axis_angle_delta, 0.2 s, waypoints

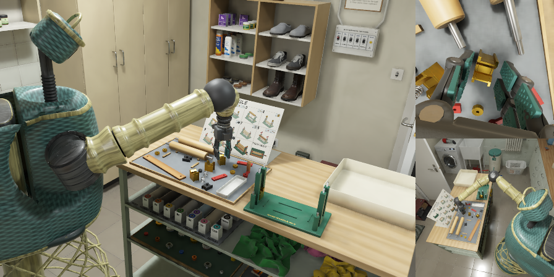R 812 82 64, 0 0 -100, 98 -20 0, 43. Base. Camera -106 -1324 908, 46 78 -41, 87 -49 4

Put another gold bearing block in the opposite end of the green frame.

position: 0.0 0.0 0.0; gripper: 1.9
